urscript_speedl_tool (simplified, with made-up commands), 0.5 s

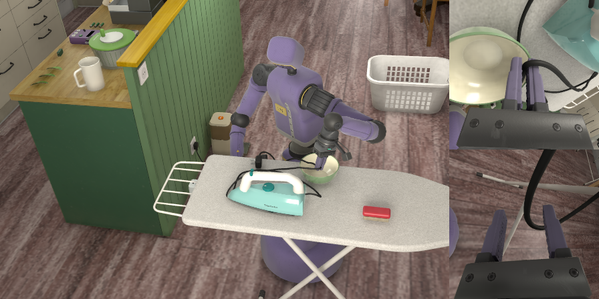R 59 1509 1649, 78 38 -49, -19 -61 -77, 40. L 222 1209 1417, -26 95 -15, -84 -30 -44, 5. Camera 2194, -6 61 79, 100 9 0

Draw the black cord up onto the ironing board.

right: speedl(in_tool([0.001, 0.000, 0.003, 0.00, 0.00, 0.00]), a=5)
right: rq_move(125)
left: speedl(in_tool([0.000, 0.000, 0.000, 0.00, 0.00, 0.00]), a=5)
left: rq_move(238)
